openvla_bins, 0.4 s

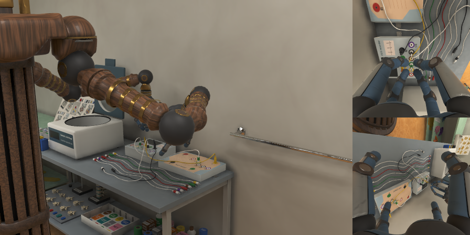R -47 75 1713, -51 57 64, 12 -69 71, 195, tips 0 -110 179, 109 0 179, 0 109 179, -111 0 178. L -162 55 2125, 2 97 24, 2 24 -97, 23, tips 0 22 179, 22 0 179, 0 -21 179, -22 0 179. Base. Camera 755, -1 -97 -24

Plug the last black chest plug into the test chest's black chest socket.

128 128 128 128 128 128 255 128 128 128 128 128 128 128 128 128 128 128 128 128 128 128 128 128 128 252 128 192 127 213 128 115 128 63 126 42 128 115 128 128 128
